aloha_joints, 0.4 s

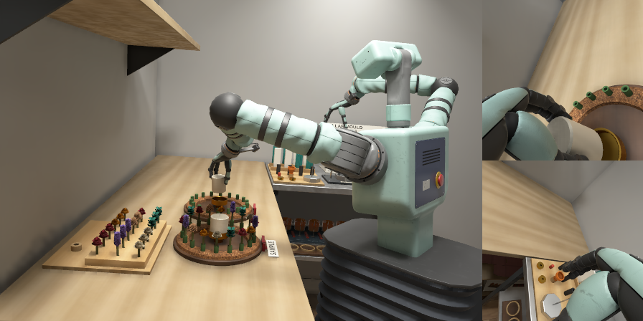R joints 16 130 5 110 131 -63 46, 457 -364 309, 0 0 -100, 100 0 0, 81, tips 13 -10 103, 18 89 104, 3 90 105. L joints 104 64 -98 106 82 -67 96, 572 171 117, 0 0 -100, -100 1 0, 43, tips 13 -12 104, 20 -65 106, 6 -68 105. Torso joints 225. Base. Camera -383 1085 454, 67 -71 -20, -72 -69 7
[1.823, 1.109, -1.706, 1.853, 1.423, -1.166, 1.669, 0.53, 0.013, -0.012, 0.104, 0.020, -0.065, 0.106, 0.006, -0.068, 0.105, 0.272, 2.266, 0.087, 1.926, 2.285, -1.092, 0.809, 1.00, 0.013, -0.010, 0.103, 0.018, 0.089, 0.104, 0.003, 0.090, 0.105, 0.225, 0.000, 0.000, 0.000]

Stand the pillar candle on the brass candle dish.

[1.812, 1.096, -1.705, 1.851, 1.412, -1.158, 1.674, 0.34, 0.013, -0.023, 0.103, 0.020, -0.063, 0.105, 0.006, -0.060, 0.104, 0.274, 2.265, 0.085, 1.926, 2.285, -1.092, 0.808, 1.00, 0.013, -0.010, 0.103, 0.018, 0.089, 0.104, 0.003, 0.090, 0.105, 0.225, 0.000, 0.000, 0.000]
